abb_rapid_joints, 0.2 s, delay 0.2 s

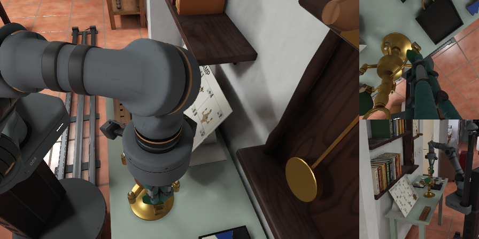R joints 45 -50 24 64 -37 112 -63, 548 -80 266, -1 0 -100, 52 -86 0, 6. Torso joints 656. Base. Camera 617 -273 726, -13 65 -75, 97 25 5
MoveAbsJ [45.0,-49.7,24.3,64.4,-36.8,112.3,-63.0], vmax, fine, tool0;
g_MoveTo 6.3;
Set_torso [656.1];
Set_base [0.0,0.0,0.0];

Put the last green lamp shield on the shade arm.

MoveAbsJ [47.8,-53.2,25.8,62.4,-37.0,112.8,-62.6], vmax, fine, tool0;
g_MoveTo 0.5;
Set_torso [657.3];
